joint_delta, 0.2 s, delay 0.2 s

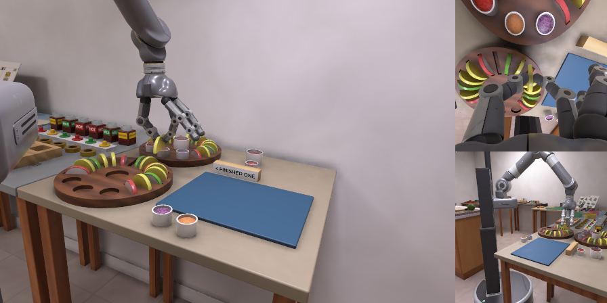R joints 16 42 -25 102 4 47 63, 501 -341 117, -5 -9 -99, -53 -84 10, 5, tips 0 -16 175, 30 113 166, 0 13 178, -30 114 166. Torso joints 871. Base. Camera -326 -196 333, 88 -38 -29, -38 -92 7

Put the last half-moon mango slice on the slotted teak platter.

R423534507466501508560495t500502499i500501500m500497499r500500500 B500500500
